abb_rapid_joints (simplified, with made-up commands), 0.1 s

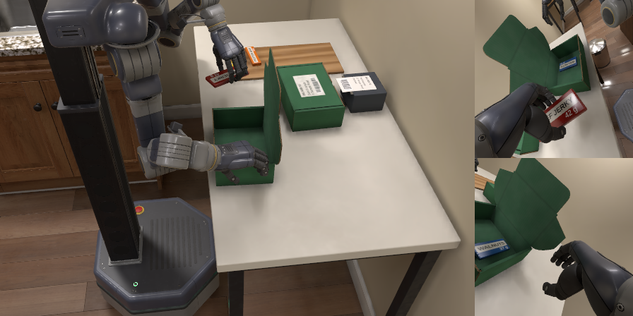R joints 68 11 4 121 64 -113 -56, 317 -373 154, 32 10 -94, 88 33 33, 45, tips 15 17 125, 21 76 125, 4 77 126, -13 77 122, -28 80 109. L joints 59 31 -81 135 46 -94 -12, 314 69 138, 7 4 -100, -43 90 0, 53, tips 15 -13 125, 21 -81 125, 4 -81 125, -13 -79 122, -28 -91 109. Torso joints 656. Base. Camera 205 -1135 973, 8 70 -71, 99 -12 0
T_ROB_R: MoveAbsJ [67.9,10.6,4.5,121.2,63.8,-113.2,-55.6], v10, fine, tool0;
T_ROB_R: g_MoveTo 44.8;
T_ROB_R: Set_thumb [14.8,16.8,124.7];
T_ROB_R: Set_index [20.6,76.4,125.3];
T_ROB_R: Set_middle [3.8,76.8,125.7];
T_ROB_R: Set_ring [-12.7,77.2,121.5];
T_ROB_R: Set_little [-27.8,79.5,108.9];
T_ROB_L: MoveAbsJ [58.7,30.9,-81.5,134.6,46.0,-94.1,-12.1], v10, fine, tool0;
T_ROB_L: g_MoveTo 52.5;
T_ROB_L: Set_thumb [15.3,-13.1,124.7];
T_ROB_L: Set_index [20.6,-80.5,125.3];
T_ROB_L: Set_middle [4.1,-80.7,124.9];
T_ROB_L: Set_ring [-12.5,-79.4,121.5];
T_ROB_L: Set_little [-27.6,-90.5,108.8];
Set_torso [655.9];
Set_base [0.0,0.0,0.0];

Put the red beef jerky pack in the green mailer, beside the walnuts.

T_ROB_R: MoveAbsJ [67.9,10.7,4.5,121.1,63.8,-113.3,-55.6], v10, fine, tool0;
T_ROB_R: g_MoveTo 45.4;
T_ROB_R: Set_thumb [14.9,17.0,124.7];
T_ROB_R: Set_index [21.5,77.2,125.8];
T_ROB_R: Set_middle [3.9,77.2,125.9];
T_ROB_R: Set_ring [-12.7,77.5,121.5];
T_ROB_R: Set_little [-27.9,79.5,108.9];
T_ROB_L: MoveAbsJ [38.8,37.9,-76.2,126.3,49.2,-88.5,-8.8], v800, fine, tool0;
T_ROB_L: g_MoveTo 37.5;
T_ROB_L: Set_thumb [15.3,-20.0,124.3];
T_ROB_L: Set_index [20.5,-75.9,124.5];
T_ROB_L: Set_middle [4.1,-79.2,124.8];
T_ROB_L: Set_ring [-12.5,-78.6,121.5];
T_ROB_L: Set_little [-27.5,-90.6,108.9];
Set_base [-0.1,-0.1,0.0];
